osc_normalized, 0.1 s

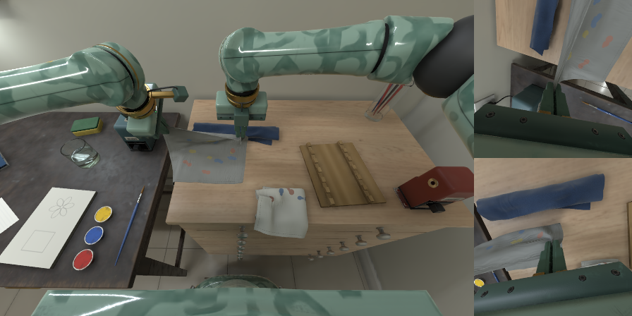R 509 -9 926, 9 0 -100, -1 -100 -1, 2. L 508 196 939, 37 1 -93, -93 1 -37, 2. Base. Head 0 55. Camera 173 0 1281, 57 0 -82, 0 -100 0

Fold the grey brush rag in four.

[0.000, 0.000, 0.000, 0.000, 0.000, 0.000, 0.94, 0.000, 0.000, 0.000, 0.000, 0.000, 0.000, 0.95, 0.000, 0.000, 0.000, 0.000, 0.000]
